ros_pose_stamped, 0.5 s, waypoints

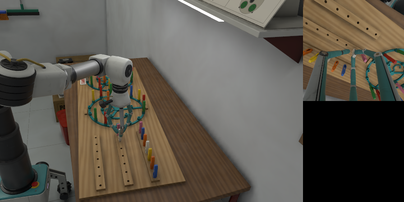R 547 -303 85, 0 0 -100, 0 100 0, 16, tips 0 -20 199, 10 4 199, -11 5 199. Base. Camera 436 -1111 769, 24 81 -54, 97 -24 7
pose: {position: {x: 0.5470, y: -0.3032, z: 0.0854}, orientation: {x: 0.000, y: 1.000, z: -0.001, w: 0.001}}
gripper: {position: 0.0161}
thumb: {thumb_x: 0.0000, thumb_y: -0.0203, thumb_z: 0.1991}
index: {index_x: 0.0104, index_y: 0.0044, index_z: 0.1989}
middle: {middle_x: -0.0107, middle_y: 0.0049, middle_z: 0.1989}
base: {forward: 0.0000, left: 0.0000, turn_left: 0.000}

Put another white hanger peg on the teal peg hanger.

pose: {position: {x: 0.5223, y: -0.2580, z: 0.1692}, orientation: {x: -0.004, y: 1.000, z: -0.001, w: -0.002}}
gripper: {position: 0.0013}
index: {index_x: 0.0047, index_y: 0.0042, index_z: 0.1973}
middle: {middle_x: -0.0046, middle_y: 0.0043, middle_z: 0.1969}
base: {forward: 0.0000, left: -0.0001, turn_left: 0.000}
